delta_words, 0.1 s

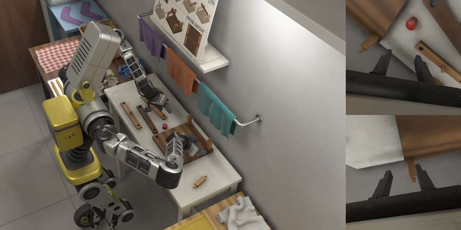R 148 1399 1196, 59 71 38, -55 0 84, 50. L -20 1386 1443, 45 88 16, -78 30 56, 50. Base. Camera 1485, 1 70 71, 100 -1 0

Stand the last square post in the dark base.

R near 25 ccw 2 L left 13 down 1 away 15 tipnear 6 ccw 5 tipleft 2 B500500500
